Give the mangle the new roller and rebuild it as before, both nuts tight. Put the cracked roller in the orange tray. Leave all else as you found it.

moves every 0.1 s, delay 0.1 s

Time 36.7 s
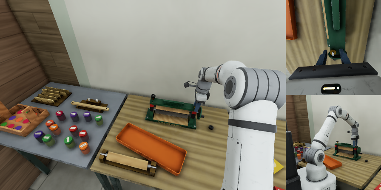C540 R580646391500600500527500596041e560550309

R500501499
hold
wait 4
R500501500500500500469
hold
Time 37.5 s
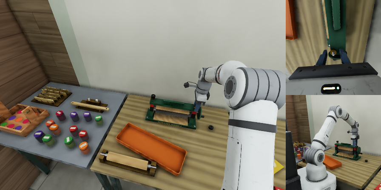C540 R580646391500600500527500596041e560550309

hold
hold
hold
hold
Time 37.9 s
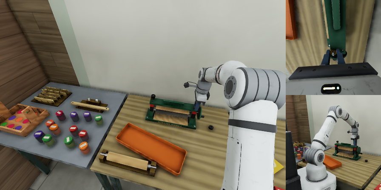C540 R580646391500600500527500596019e560550309

R500497500
R500487500
R499476500
R498469499
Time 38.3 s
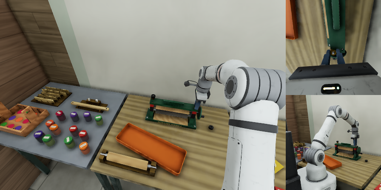C540 R580643391500600500527500596019e560549309

R495474495
R488490489
R480509483
R474527478
